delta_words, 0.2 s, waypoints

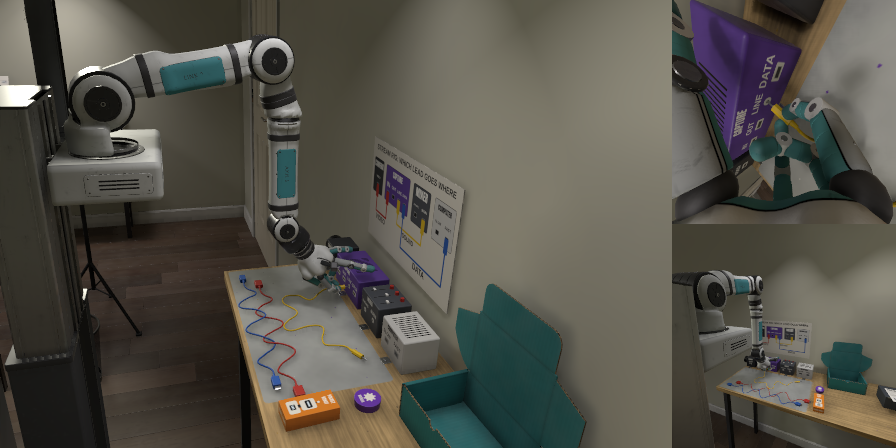R 34 703 1284, 58 78 24, -81 50 30, 87, tips 0 -123 124, 10 -5 143, -12 -17 93, -8 5 144, -112 -36 129. Base. Camera 745, 2 37 93, 100 -5 0

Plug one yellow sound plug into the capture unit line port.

R right 0 tipaway 0 close 4t500500499i486505491m500500500r512493492l500500500 B500501500
